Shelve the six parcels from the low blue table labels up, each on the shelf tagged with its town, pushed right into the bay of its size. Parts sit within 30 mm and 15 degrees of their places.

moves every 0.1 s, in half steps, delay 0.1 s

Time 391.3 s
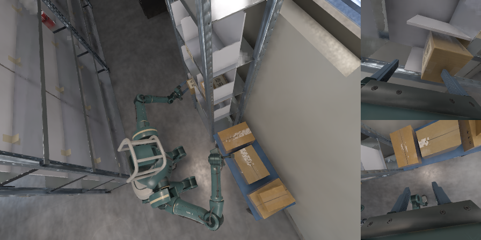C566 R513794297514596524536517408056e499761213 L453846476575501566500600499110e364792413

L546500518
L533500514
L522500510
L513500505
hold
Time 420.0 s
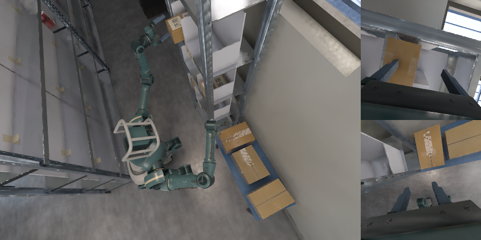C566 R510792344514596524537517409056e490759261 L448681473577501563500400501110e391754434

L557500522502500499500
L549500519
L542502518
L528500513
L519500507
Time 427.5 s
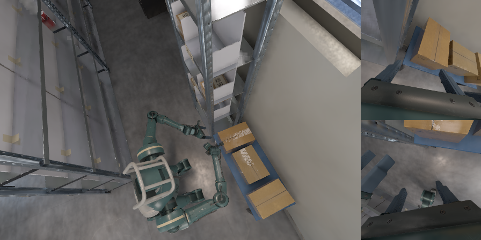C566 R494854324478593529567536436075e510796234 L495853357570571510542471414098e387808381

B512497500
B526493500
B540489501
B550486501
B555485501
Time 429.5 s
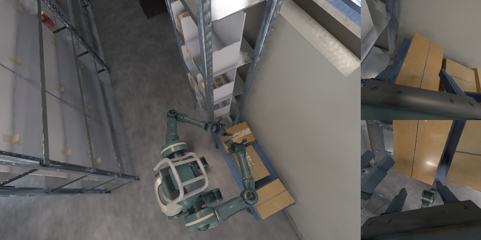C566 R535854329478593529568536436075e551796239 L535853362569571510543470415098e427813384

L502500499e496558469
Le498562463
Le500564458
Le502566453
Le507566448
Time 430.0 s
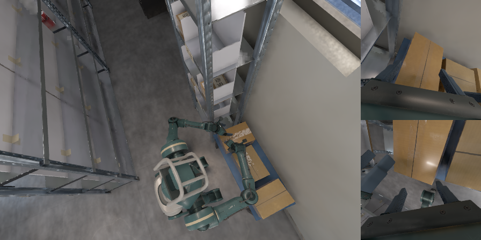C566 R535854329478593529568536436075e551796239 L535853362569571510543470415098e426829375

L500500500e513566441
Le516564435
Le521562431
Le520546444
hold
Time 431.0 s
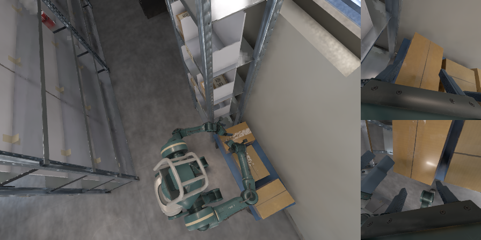C566 R537854329478593529568536436075e551796239 L536853362569571510543470415098e431849356

R570520485 L520488495498494496500
R570524503 L524488504501494497500
R555524523 L530496517504498498500
R530518541 L539520528503502501500
R513510547501500497500 L544538533502504504500
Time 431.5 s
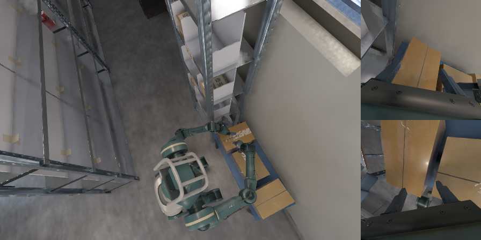C566 R553860330477593529567537436075e549800241 L543852364571570512545470416098e437849355

R501504539 L537538527499504503500
R498500525501502497500 L525528517499504503500
R499498512 L512514508
hold
hold
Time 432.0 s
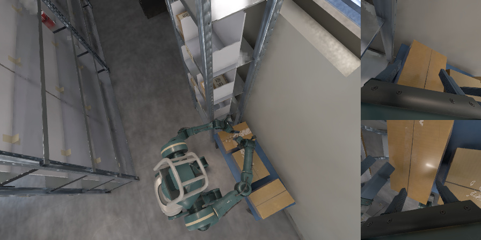C566 R553860337478593529568536436075e544800250 L550859369569572510543471414098e443848356

hold
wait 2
R500518500 L500520500
R499538503 L499540498
R497554503 L500556496
R498556505 L501560493
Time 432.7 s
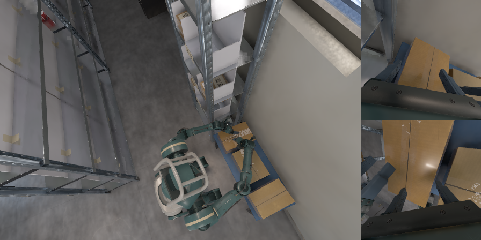C566 R553866337478593529568536436075e543802251 L550865369569572510543471414098e442849355

R495544513503500501500 L505548482499502498500
R491524519505500502500 L507522477497504497500
R490494522507500501500 L503494474495504498500
R483472525508500503500e503486503 L505474467493506499497
R477440522e518470492 L502442466492506497500
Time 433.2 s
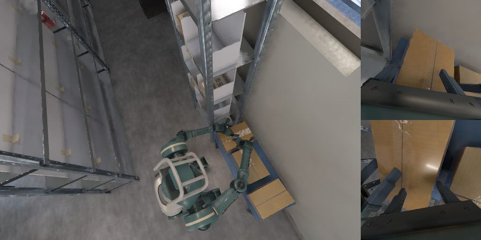C566 R553873339479593530567536435078e538807254 L550872366569572509542470414101e440851352

R467412520e524460485 L498414468
R466398518511494504500e525456482 L496404467
R464392517 L496396467491504495506
R463388515511494504507 L493394466
R463390515 L493396466
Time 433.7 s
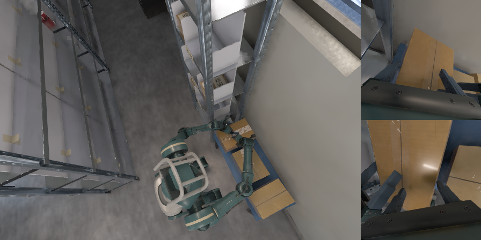C566 R550851338480593530565536433079e545796250 L547849364569572510542471414100e443847357

R466408516 L496416467
R468432517 L499440470
R473462519 L504468472
L507486472
hold
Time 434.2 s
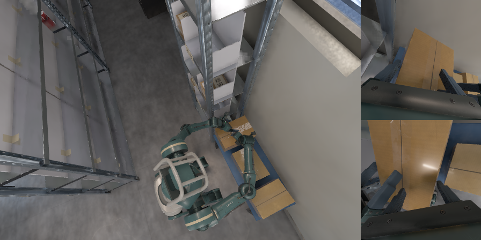C566 R547835337480593530565535433080e548787247 L544834363569572510543471414101e450842363

hold
R479490507511504504500e509496482 L514496458491516495500
R479490492511514504500 L520498442491528495500
R478488477512528503500 L528496423489542496500
R480490465512538503500 L535496409490552498500
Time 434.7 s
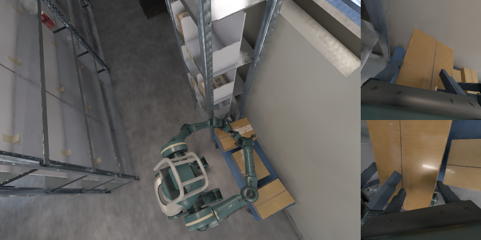C566 R547835333483593532558535427080e550786243 L546834359569572503533471410101e450842363

R482490460512544501500 L536496397490558498500
R484490461513546500500 L533498395488558499500
R488488464513546500500 L530498394488558499500
R493488466513546499500e512480450 L528498390489560501500e557496476
R500488467512546497500e508478456 L526498389490560502500
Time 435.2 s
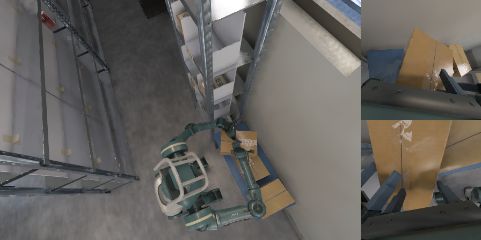C566 R544836318499593536519536409080e557783226 L555834340563572471490471405101e460839362

R505488467514546496500e506480460 L523498388490558502500
R512488468513546494500e505486463 L519498390488558503500
R514486469510548493500 L515498389489560505500
R521486468510548493500 L512496389492560506500
R525488469511548490500 L511498389492558506500
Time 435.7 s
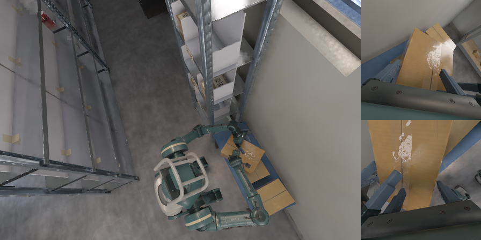C566 R543835304516593533476536410080e558778217 L563833318542572445447471421101e476836357

R530492469511548490500 L508500393492558506500
R533494471508548490500 L503504397493556508500
R535506475507540490500 L498516410495548509500
R532518483506530489500 L494528430495538509500
R520522491505518491500e501504497 L497532455496524506500
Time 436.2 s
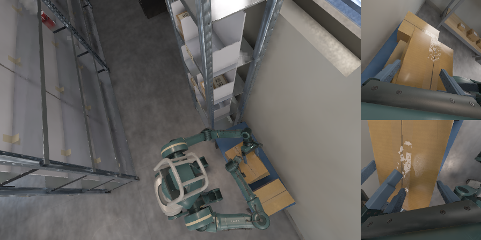C566 R545837294528593524441536428080e558778213 L569836298516572433418471450101e492828346

R506512495504506494500e501500497 L502524477497510503500
R493486494502500495500 L512494492
R484466490499500498500 L518468501499500503500
R482452491 L516450506
R489452496501500502500 L509450505500498500500
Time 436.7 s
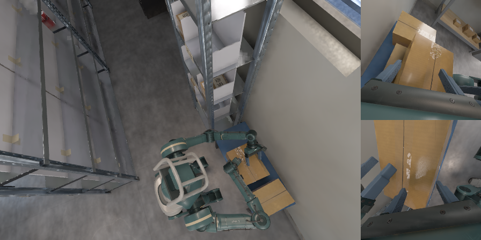C566 R543835291531592523438538431076e559778212 L573835295511572431416470455096e497823342

R493468503503498505500 L503464505494494505500
R492486510505498511500 L500480509487488515500
R484496518507498521500 L497484517477480526497
R479494525511496528500 L497478521468472537500
R475492527511498534500 L496474528463466548500
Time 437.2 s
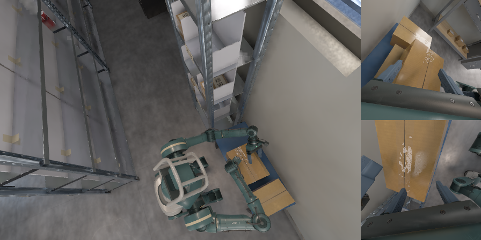C566 R540829294520594528435534432076e558776211 L573827297510564424427453451093e499820343

R478490523511500539500 L495472533461464553500
R486488517510504540500e501524482 L494472534460466556500e495508504
R497488512510510540503e501522478 L494472534461470558497e494512507
R510488508511514537500 L492476535460474561500e494510507
R522490505511518537500 L493478536461476562500e493508508
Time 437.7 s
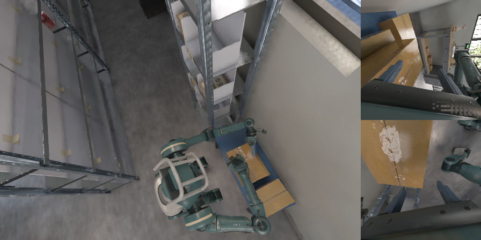C566 R536827299488592537423515437079e559783207 L572819306510538408478411461090e497823344

R537490505510524535500 L494480534464480565500
R553494504511528534500 L495486533465482567497
R566496505512530532500 L495490531467484566500
R577498504514532531500 L496496530468486568500
R588500504515536533500 L497500528468488570500
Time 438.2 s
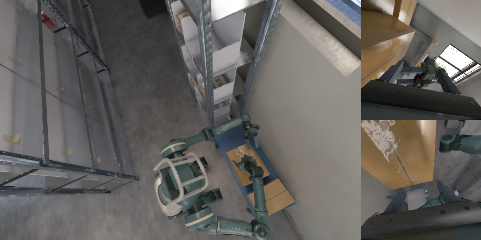C566 R549825300471580552409494458079e558791199 L570815315512512401541409494087e495825346

R594502503517538532500 L500504524469490572497
R598504501519538531500 L503508521471492571500
R599504500519538531500 L505512520471492571500
R598508499520536533500 L505518515472492573500
R593508497521534532500e494528501 L506522513474494572497
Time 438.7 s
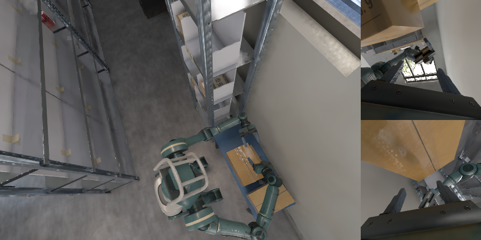C566 R575825300471560574406470488079e556800194 L570817322519494402588456519084e492828346

R586512491522532534500 L511524510474496573500
R578512488521530536500 L514528507474496573500
R564516486522526538500 L517532503474494573500
R550518484521522541500 L516534501474494573500
R535522481520518544500 L519536498476494573500
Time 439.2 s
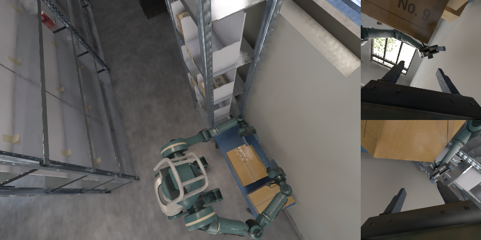C566 R596828297477534591420440503079e554809196 L574825324530488406593526526081e489832345

R523524478520514544500 L520540495476494573500
R511528475519510546500 L522542494474492573500
R497530475517506547500 L523542494474490572500e486516498
R489530476515502546500e478542506 L523540494476490566500
R486528475513500542500e479542507 L521538497479490560500
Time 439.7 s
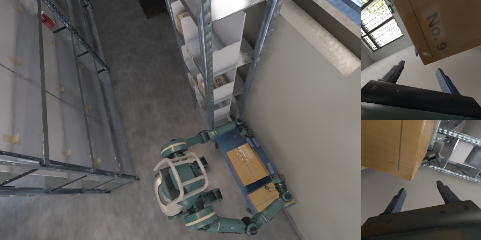C566 R599836291478508597453412496079e550820198 L580836322544491411553583518081e486836344

R487522482511498533500e482532508 L516530497483490545500
R490514489507498521500e488520508 L510518498489494529500
Re495510504 L504506500495498513500
hold
R500500500500500500500 L500500500
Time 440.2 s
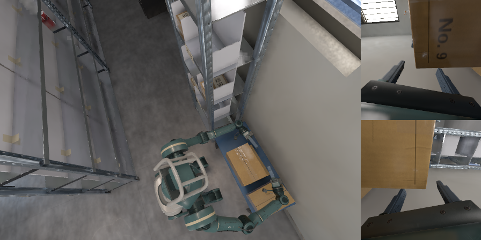C566 R597840287476496597473404490079e545827199 L583841322551496414524596510081e484838343

hold
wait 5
R500514504497500508500 L499516498497498508500
R498534510494498516500 L498536496494498516500
R493556514489498523500 L499558494489498525500
R489566514487498528500 L499568489487498528500
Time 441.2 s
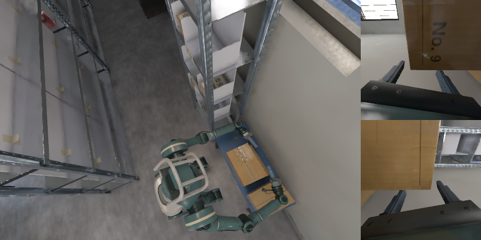C566 R597843288476497597478403491079e545828202 L582845321552497415519598509081e484839343

R480558514488500526500 L494558478489500525500
R473542517491500519500 L491540471493500519500
R472522522496500511500 L496520467496500511500
R477506526 L503504468
R484480523501500497500 L507480472501500497500e489496523
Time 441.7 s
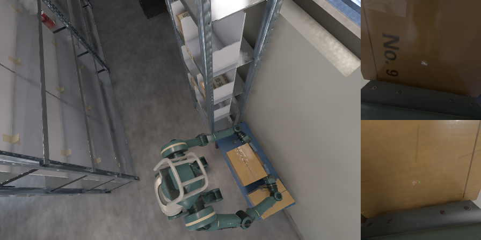C566 R592856293476501597498400500079e543831205 L581858315553500415500600500081e482842339

R484460527503500492500 L508460470503500492500e484490541
R484438527507500486500 L506440471507500486500e485496529
R482428524511500477500 L504428470510498478500e485504511
R481420520515502466500 L500422467514498467500e485508505
R475420518517504461500 L496420467515498460500
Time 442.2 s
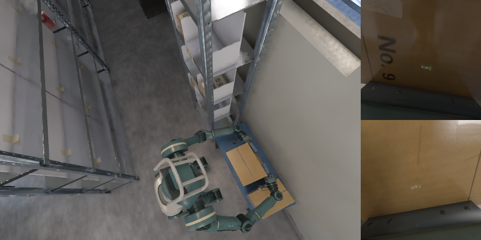C566 R590846293474499597487401496079e543831200 L580847314552499414510599505081e479840347

R470422516519504460500 L493424466516496459500
R469424514521504459500 L488426464516496458500
R465434514522504457500e490504478 L485434463517498455500
R460444514522504457500 L481444465517498455500
R455450512522504457500 L478452462517498455500
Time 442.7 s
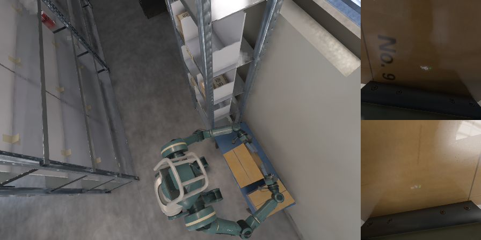C566 R585828291472494596451415481079e542830191 L576829311549493413547586520081e475841349

R452454511524506456500 L473456462516498453500
R450458510524506456500 L471458461515498451500
R447462509524504456500 L466464460513500452500
R444466508524504456500 L464468460513500452500
R442470507524504456500 L461470459513500452500
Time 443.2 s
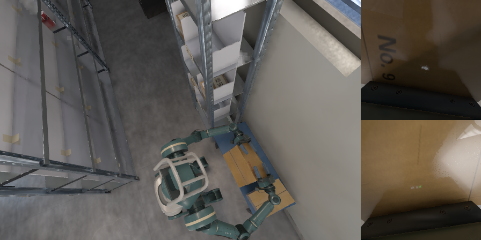C566 R575818287469490595421448469079e538833185 L567819308544489411578554532081e471844349

R439474506526504455500 L460474457513500452500
R438478504526502455500 L458480456512500450500
R436484505526502455500 L456484457512502450500
R436488505526502455500 L454488457512502450500
R434492504526502455500 L454494457512504450500
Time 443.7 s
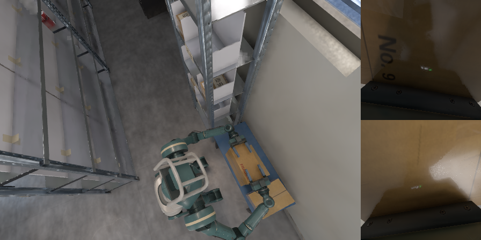C566 R563813283465489593407491464079e531837180 L554815304538487408592511536081e464848347

R434496504526500455500e468528497 L454498457512504450500
R436502505526500455500e467526500 L454502457510504451500
R436504505526500455500 L452506458510506449500
R436508505527498454500 L455510459511506448500
R438514504526498455500 L455516459511508448500
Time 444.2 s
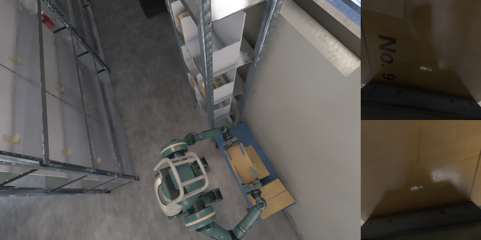C566 R549815279461490592413537467079e523841175 L542816300531489406588466533081e456852345

R438520504526500455500 L457522458510510449500
R435526502525502453500 L456526457510514449500
R433532498523504454500 L455532455510518451500
R432536496521506455500 L454538453509520452500
R433540498520508453500 L454542453508522450500
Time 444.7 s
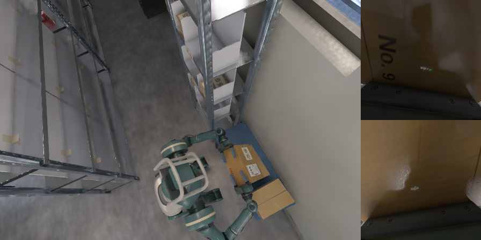C566 R536823275461493592436574479079e509846170 L530824296522492403566427521081e449855341

R436544501518508452500 L458546456508524450500
R442546503515506451500 L461548459506526451500
R444546504515506451500 L464550460505526449500
R450548506512506450500 L466552460505524449500
R455548508509506454500 L472550462504524452500
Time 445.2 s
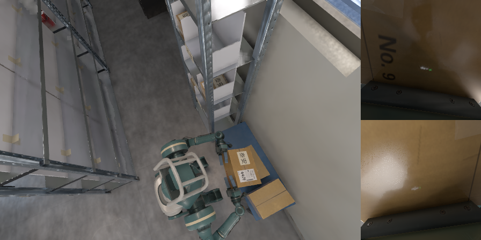C566 R524836270471498596472596494079e488848164 L520837291506496400530405505081e445857337

R466538511508502461500 L480540465504522461500
R474526514506498471500 L485528467503520472500
R482512517503494483500 L488514470501516484500
hold
hold
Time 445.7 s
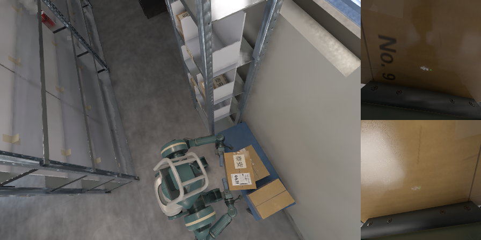C566 R518846268479500598500600500079e474848163 L516847289496500400502400500081e444858336

hold
B499501500
B497504500
B495507500
B493511500
B490515500
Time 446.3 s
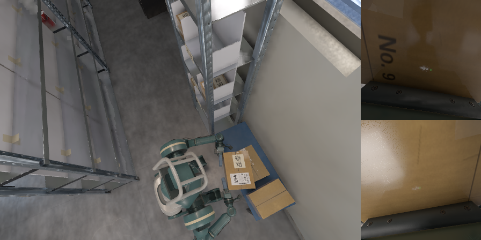C566 R516846269479500598500600500079e472848164 L514847290496500400502400500081e443858337

B488519500
B486522500
B484525500
B482528499
B480531499
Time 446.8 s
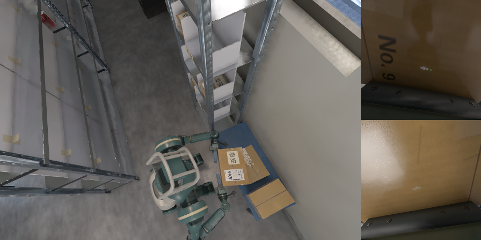C566 R506846276479500598500600500079e462848171 L504847297496500400502400500081e433858344

B479533500
B478535500
B477536500
B476537499
B475538499
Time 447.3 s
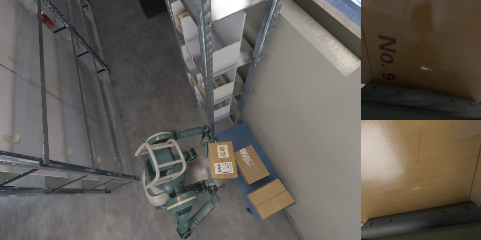C566 R488846288479500598500600500079e444848184 L486847310496500400502400500081e415858356

B475539500
B475539500
B476539500
B476537499
B477536500
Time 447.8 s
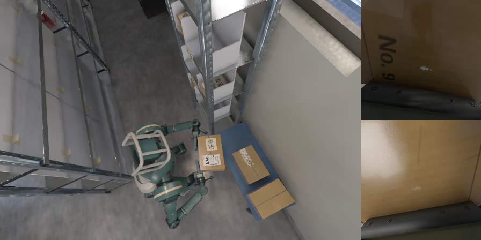C566 R468846303479500598500600500079e424848198 L466847324496500400502400500081e395858370

B477535500
B479534500
B480531499
B482528499
B484525500
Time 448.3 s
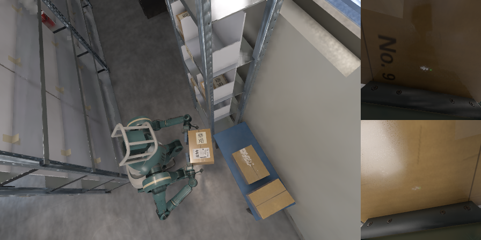C566 R450846315480500598500600500079e405848210 L448847336496500400502400500081e377858383

B486523500
B488519500
B490516500
B492512500
B494508500
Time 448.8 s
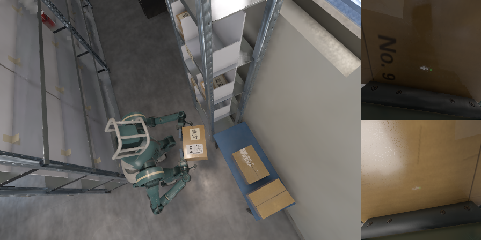C566 R439846323480500598500600500079e394848218 L437847344496500400502400500081e366858391

B497504500
hold
B501501500
B501503500
B501505500
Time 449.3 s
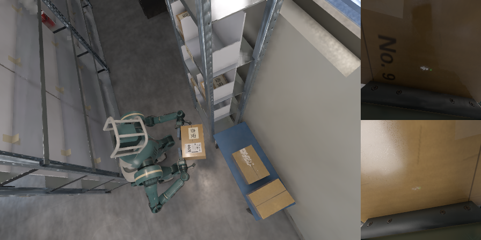C566 R436846325480500598500600500079e392848220 L435847346496500400502400500081e363858393

B501507500
B501508500
B501508500
B502509500
B502510500
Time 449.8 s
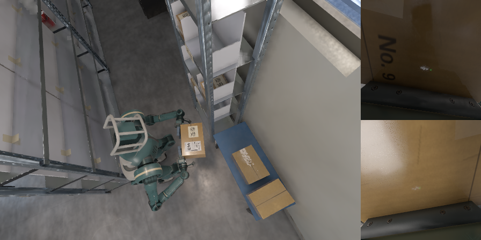C566 R436846328480500598500600500079e391848223 L434847349496500400502400500081e363858396

B502510500
B502510500
B502510501
B502509501
B502508500
